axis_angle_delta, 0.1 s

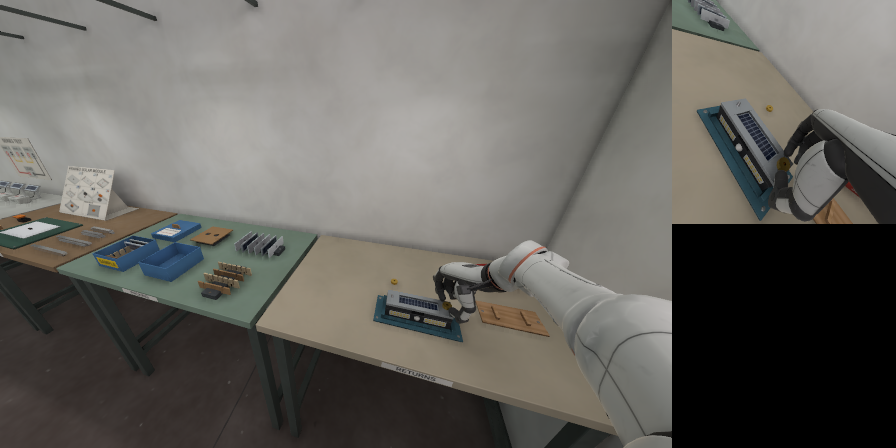R 553 -78 63, 4 0 -100, 96 29 4, 15, tips 24 41 154, 24 93 157, 9 62 105, -14 57 94, -31 56 85. Base. Camera 31 170 576, 88 14 -45, 15 -99 0

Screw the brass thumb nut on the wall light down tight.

position: 0.1 0.1 0.0; rotation: 0.04 0.01 1.00 13.8; gripper: 1.5; thumb: 0.0 -0.1 0.0; index: 0.0 0.0 0.0; middle: 0.0 0.0 0.0; ring: 0.0 0.0 0.0; little: 0.1 0.0 0.0
